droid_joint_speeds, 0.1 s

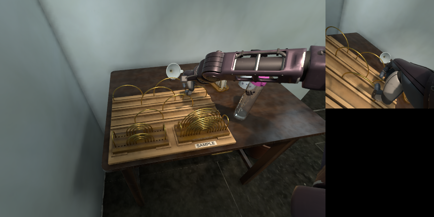R joints 115 52 -124 105 63 -45 71, 570 -199 865, 9 11 -99, 100 -2 9, 8, tips 15 24 91, 15 55 92, 5 36 62, -8 34 55, -18 33 50. Torso joints 521. Base. Head -12 46. Camera 130 -19 1244, 68 -14 -72, -20 -98 0

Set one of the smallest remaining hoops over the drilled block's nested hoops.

[-0.24, 0.07, 0.20, -0.90, 0.87, 0.35, -1.25, 0.90, 0.000, 0.000, 0.000, 0.000, 0.000, 0.000, 0.000, 0.000, 0.000, 0.000, 0.000, 0.000, 0.000, 0.000, 0.000, 0.000, 0.000, 0.000, 0.00, 0.00, 0.00]
